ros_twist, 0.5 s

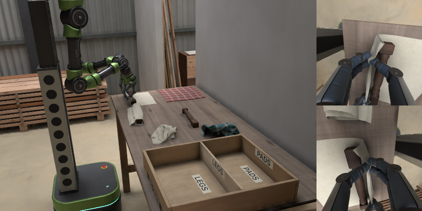R 363 -82 52, -19 0 -98, -98 0 19, 0, tips 0 -6 146, 12 6 147, -12 6 147. L 363 77 51, -19 0 -98, 98 1 -19, 0, tips 0 7 146, 12 -4 147, -12 -5 147. Base. Camera 104 -1969 685, 23 91 -35, 97 -26 -4

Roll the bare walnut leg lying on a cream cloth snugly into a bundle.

right_twist: {linear: {x: 0.038, y: -0.001, z: 0.008}, angular: {x: 0.01, y: 0.23, z: 0.00}}
right_gripper: {position: 0.000}
right_thumb: {thumb_x: 0.000, thumb_y: 0.000, thumb_z: 0.000}
right_index: {index_x: 0.000, index_y: 0.000, index_z: 0.000}
right_middle: {middle_x: 0.000, middle_y: 0.000, middle_z: 0.000}
left_twist: {linear: {x: 0.037, y: 0.000, z: 0.009}, angular: {x: 0.00, y: 0.22, z: 0.00}}
left_gripper: {position: 0.000}
left_thumb: {thumb_x: 0.000, thumb_y: 0.000, thumb_z: 0.000}
left_index: {index_x: 0.000, index_y: 0.000, index_z: 0.000}
left_middle: {middle_x: 0.000, middle_y: 0.000, middle_z: 0.000}
cmd_vel: {linear: {x: 0.000, y: 0.000}, angular: {z: 0.000}}
